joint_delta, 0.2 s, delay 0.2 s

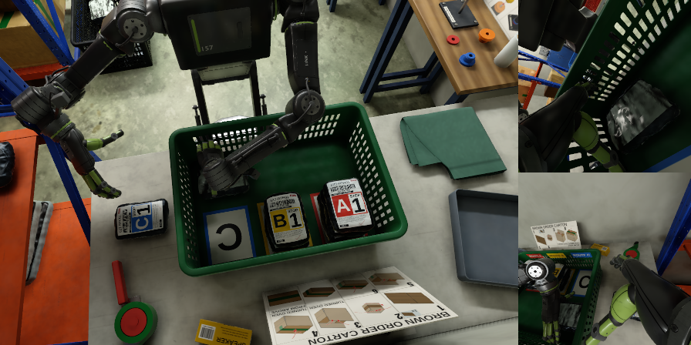R joints 15 56 20 118 88 -88 51, 414 -305 332, -2 72 -70, 98 -13 -16, 96, tips 15 -32 111, 21 124 111, 4 125 113, -12 125 109, -30 121 88. L joints 69 -3 -81 63 105 -96 -124, 378 -102 117, 0 -26 -96, 100 -9 2, 96, tips 15 35 108, 21 -128 109, 4 -128 110, -13 -129 106, -29 -121 88. Torso joints 456. Base. Camera 835 -33 1087, -40 7 -91, 19 98 -1

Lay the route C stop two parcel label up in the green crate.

R499500500501500500501500t501501500i500501500m500500500r500501500l500500500 L502509472496515531496500t500500500m500500500r500500500l499498497 B500500500
